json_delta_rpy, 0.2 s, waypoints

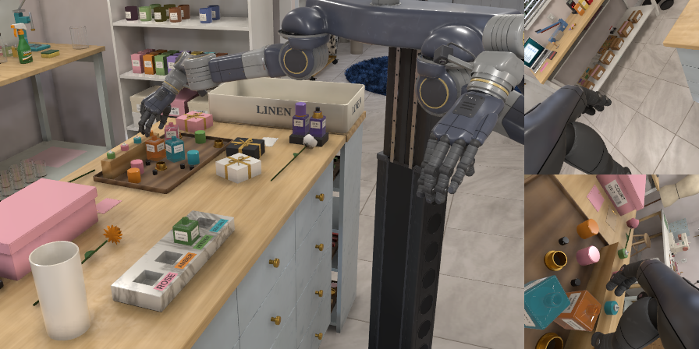R 225 -771 109, 14 -36 -92, 95 31 2, 59, tips 15 9 124, 24 84 125, 6 84 125, -10 40 66, -22 39 59. L 356 399 350, 0 0 -100, -100 0 0, 96, tips 15 12 123, 21 -106 124, 4 -106 125, -13 -107 122, -28 -104 102. Base. Camera 1103 858 737, -58 -71 -40, -77 64 -3

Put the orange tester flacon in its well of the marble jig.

{"right": {"position": {"x": 0.2, "y": 0.0, "z": -6.4}, "thumb": {"thumb_x": 0.1, "thumb_y": 0.1, "thumb_z": 0.0}, "index": {"index_x": -0.1, "index_y": -0.5, "index_z": 0.0}, "middle": {"middle_x": 0.0, "middle_y": 0.2, "middle_z": 0.0}, "ring": {"ring_x": 0.0, "ring_y": -0.1, "ring_z": -0.1}, "little": {"little_x": 0.5, "little_y": 0.0, "little_z": -0.2}}, "left": {"position": {"x": -0.3, "y": -0.2, "z": 0.2}, "rotation": {"roll": 0.0, "pitch": -0.1, "yaw": -0.1}}}
